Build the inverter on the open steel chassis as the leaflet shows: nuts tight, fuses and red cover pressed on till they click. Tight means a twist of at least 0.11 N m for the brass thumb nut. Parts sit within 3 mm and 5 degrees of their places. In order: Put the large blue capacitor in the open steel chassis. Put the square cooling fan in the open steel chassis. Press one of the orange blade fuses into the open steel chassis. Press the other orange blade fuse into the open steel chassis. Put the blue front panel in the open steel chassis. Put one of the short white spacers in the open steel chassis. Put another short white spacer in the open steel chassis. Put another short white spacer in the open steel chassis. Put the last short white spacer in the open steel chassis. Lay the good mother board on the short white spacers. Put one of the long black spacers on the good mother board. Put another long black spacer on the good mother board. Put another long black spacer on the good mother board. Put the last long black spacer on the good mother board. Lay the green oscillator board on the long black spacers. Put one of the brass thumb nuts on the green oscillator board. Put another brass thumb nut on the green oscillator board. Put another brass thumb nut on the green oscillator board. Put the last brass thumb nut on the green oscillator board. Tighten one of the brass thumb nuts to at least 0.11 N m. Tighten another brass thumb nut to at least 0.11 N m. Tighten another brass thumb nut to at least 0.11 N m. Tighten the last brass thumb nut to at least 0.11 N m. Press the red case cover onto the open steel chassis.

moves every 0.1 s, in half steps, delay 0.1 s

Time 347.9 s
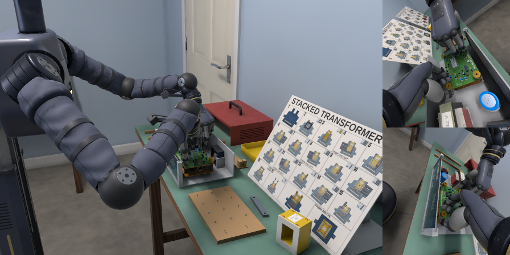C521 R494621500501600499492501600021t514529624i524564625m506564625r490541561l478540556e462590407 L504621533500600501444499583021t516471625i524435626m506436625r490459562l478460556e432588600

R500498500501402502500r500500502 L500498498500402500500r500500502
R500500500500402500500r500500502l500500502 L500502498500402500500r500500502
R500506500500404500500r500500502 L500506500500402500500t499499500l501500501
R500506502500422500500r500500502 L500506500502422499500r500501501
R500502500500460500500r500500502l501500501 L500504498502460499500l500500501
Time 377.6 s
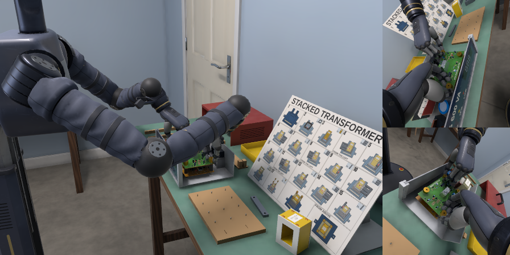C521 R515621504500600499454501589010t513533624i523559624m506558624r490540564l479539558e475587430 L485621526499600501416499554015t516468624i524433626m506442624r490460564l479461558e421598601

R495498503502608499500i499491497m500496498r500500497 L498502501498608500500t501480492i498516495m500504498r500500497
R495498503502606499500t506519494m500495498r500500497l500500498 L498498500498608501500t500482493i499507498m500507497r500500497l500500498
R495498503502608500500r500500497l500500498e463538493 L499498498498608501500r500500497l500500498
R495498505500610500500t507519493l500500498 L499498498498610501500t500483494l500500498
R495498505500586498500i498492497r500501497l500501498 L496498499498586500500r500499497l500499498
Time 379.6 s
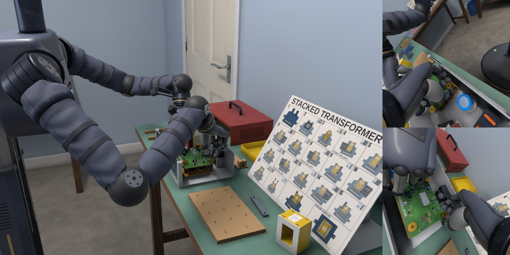C521 R514620504500600499548501588016t512530624i524562624m505560623r490541557l478541552e465595418 L485620526500600501497499600015t517468624i524438624m506440623r490459557l478458551e431586603

R502500500502390500500t501499500m500501500r500500501l501500501 L500500502500388498500l500500501
R500500502502388500500r500500502 L500500500500388500500i500499500m500499500r500500502l500500502e467548476
R500504500500386500500 L502504500500386498500t500501500m500498500l500500503
R500508500500398502500l500499501 L502506500500398498500i500498501m500498501r500500502l500500503
R500504500500442502500 L500502500500440498500t499501501m500498501r500500502l501502503
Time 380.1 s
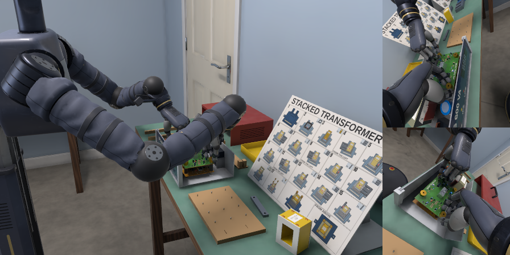C521 R514621504501600500446501584017t513529624i524562624m505561623r490541559l478541553e476585431 L485621526499600500412499547017t516469624i524438624m506438624r490459560l478459554e420600599

R500500500500482500500t500501500 Lr500500502l501502503
Rm500500501 Lr500500502l501501503
Rt501500500i500501501m501501501r500500502l501500502 Lr500500502
R500500500500498500500t502504501i500498501m501498502r500499507l501499506 L500502500500498500500t500494500m500504500r500501504l500500502
R500500500500494500500 L500502500500494500500r500501503
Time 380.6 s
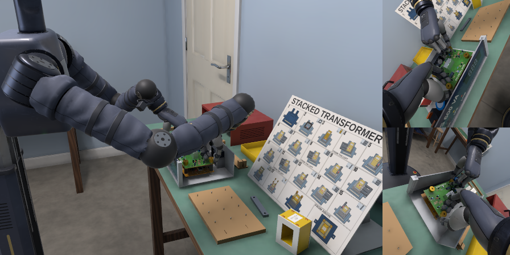C521 R514621504500600500427500568017t513530624i524562625m506561624r490541560l478540554e479582437 L485621526500600500402500522020t515471625i524436626m506436625r490459563l479461558e420603594

Rt501500500m500499500 L500500500500494500500m500504500
Rt502506498i499499499m500499499 L500500500500498500500t500495498i500503499m500500499
R500502500500516500500t502513495i499496498m500497497r500500497l500500498 L500500500500518500500t501488495i499506498m500502498r500500497l501500498
R500502500500560500500t503520493i499493497m500493496l501500497 L500500498502562500500t502481493i499509497m500505497l501500497
R498500501500598500500t503520493i499493497r500500497 L500500498500598500500t502479492i499510497m500506497r500500497
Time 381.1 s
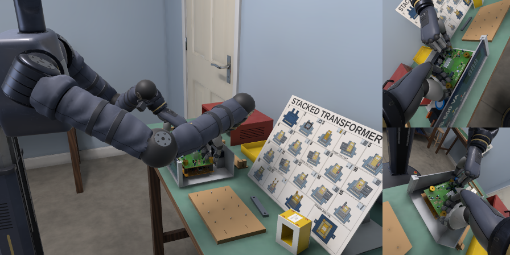C521 R515621504500600500428500569012t514532624i523559624m506559624r490540565l479539559e479582437 L484621527500600500403500524013t515467624i523437625m506441624r490460565l479461559e419603595

R496500501500610500500i499492498r500500497l501501497 L500498498498610500500m500505498r500500497l501500497
R496498501502610500500t505519494m499496499 L502496499498610500500r500500497
R495500503502610500500r500500497l500500498e449546457 L502496499498610500500r500500497l500500498
R495500503502610500500t507519493i498493497r500501497l500500498e448556485 L500496498498610500500r500500497l500500498e552470480
R495500503502612500500l500500498 L500496498498612501500l500500498
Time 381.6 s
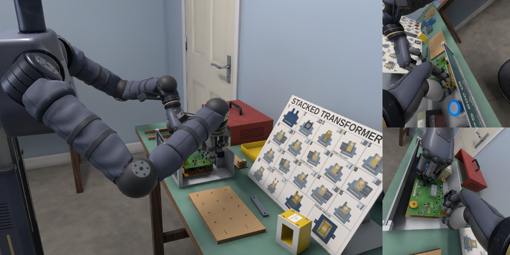C521 R515621504500600499518501598008t512534623i524558625m506556623r490540560l479540555e467593420 L485622527500600502466498594008t516464624i524440624m506442623r490460560l479461555e426590605

R495500505500610498500 L499496498498610501500
R497498505500574498500t507518494i498491497r500501498l500501498 L499496498498574501500t502482493m500506497r500499498l500499498
R497498505502530499500 L499496498498530501500
L497496497498508500500
Rt507518494r499501499l500501499 Lr499499499l500499499
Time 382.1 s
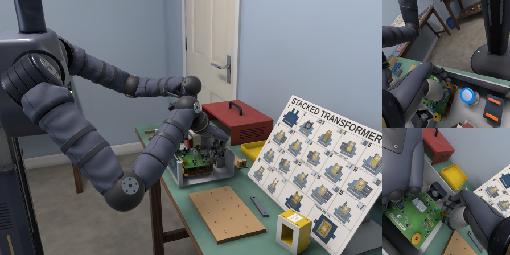C521 R515621503500600500580500559008t512535623i523559625m505556623r490542557l478541552e460602423 L485622527500600500539500592008t516464624i524440625m506442624r491459557l479460552e438585596

Rt507515495i499492497m500497499 Lt501484495i499507498m500505498
R497498505500502500500t503507498i500497499m500499499r500501500 L497496497500504500500t500493498i499503499m500502499r500499500
R497498505500506500500t500499500i500501500m500501500r501499501l500499501 L497496497500508500500t500501500i500499500m500499500r501501501l500501501
Rt500498500i500502500m500502500 Lt500502500i500498500m500498500
R497496505500496500500t500498500i500503500m500503500 L498494500500496500500t500502500i500497500m500497500
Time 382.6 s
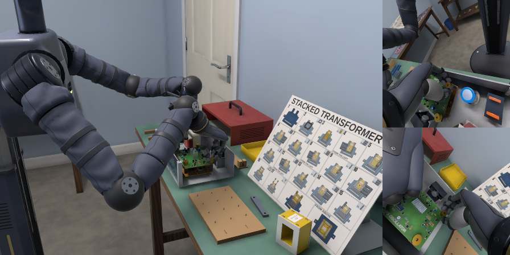C521 R515621504500600500582500557010t512533624i524559625m505557623r490542557l478541551e460602423 L485622526500600500542500591010t516466624i524439625m506442624r491459557l478459551e438585595

R497494503500458500500i500503500 L498494500500456500500
R498492501500412502500i500501500 L498496501500412500500t500500499
R500492500500390500500t501500500e533458481 L498496501500392500500i500502500
R502496499502388500500e536464505 L498498500500388500500i500502500e435538530
R502498499502388500500m500501500 L500500500500388500500e442552502
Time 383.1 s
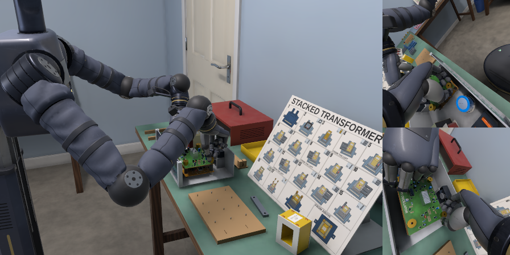C521 R514620504500600499540501592015t512531624i523562625m505560623r491541557l478541552e464596420 L485620526500600501489499599015t516468624i524437625m506439624r491460557l478460552e429588603

R502498500502388500500 L502500500500388498500t500501500m500499500r500500502l501500502
R502502500502386500500 L502502500500386498500
R500508500500386502500m500501501r500500502l501500502 L500506500500384498500e485556441
R500506500500414502500t501500500 L500506500500414498500t500501500
R500500500502462500500i500501500 L500502500500460498500
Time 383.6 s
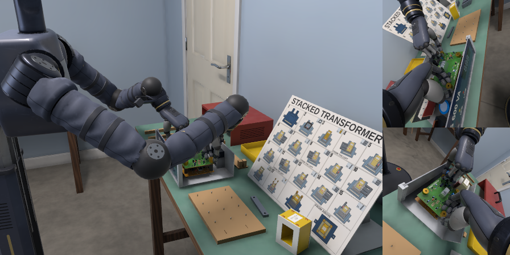C521 R514621504501600500439501579016t512530624i523562625m505561623r491541558l478540552e477585434 L484621526499600500408499538016t516469623i524438625m506438624r491460559l479460554e419602597

R498498500500492500500 L500500500i500499500
Rr500499501l500499501
R500500500 Lt500499500
Le511484513
Le525458535
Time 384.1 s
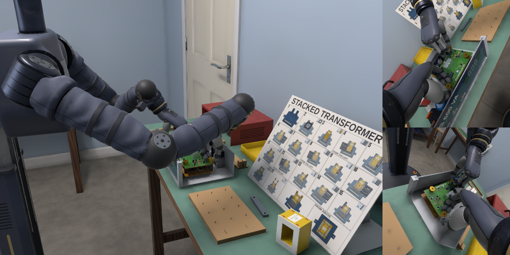C521 R514621504500600500426500568017t513530624i523563625m505561624r491540560l479540554e479583438 L485621526500600500402500521017t515470623i524438624m506438624r491460559l479460554e419605593

Le532442545
Le535436543
L500500500e534434539
Le533432533
Lt500499501e533432526
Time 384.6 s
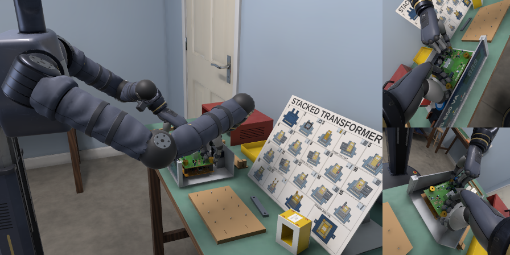C521 R514621504500600500427500568017t513530624i523563625m505561624r491540560l478539554e479583438 L485621526500600500402500521016t515469624i524438624m506438624r491460559l479460554e427590604

Li500499501e532430522
Le531428518
Rt501501500 Lt501499500e531426509
Le527428508
Lt501499499i501499500e522442501
